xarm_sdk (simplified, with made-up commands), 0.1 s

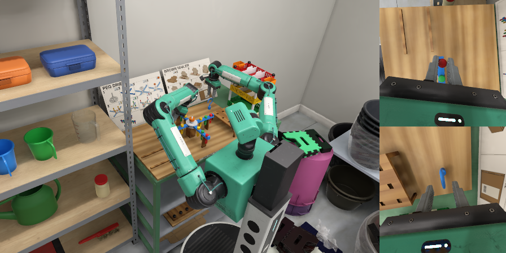R 663 -498 133, 1 0 -100, 99 -16 1, 38. L 562 -26 184, 21 45 -87, 92 -39 2, 17. Base. Camera -418 921 1166, 53 -60 -60, -71 -70 7
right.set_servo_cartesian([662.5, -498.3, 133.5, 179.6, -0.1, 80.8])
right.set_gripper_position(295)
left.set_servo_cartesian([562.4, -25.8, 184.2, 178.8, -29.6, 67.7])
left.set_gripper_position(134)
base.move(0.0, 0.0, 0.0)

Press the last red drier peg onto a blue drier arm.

right.set_servo_cartesian([662.6, -498.1, 133.5, 179.6, -0.1, 80.8])
left.set_servo_cartesian([562.2, -25.1, 177.3, 178.9, -29.6, 67.7])
left.set_gripper_position(3)
base.move(0.0, -0.1, 0.0)
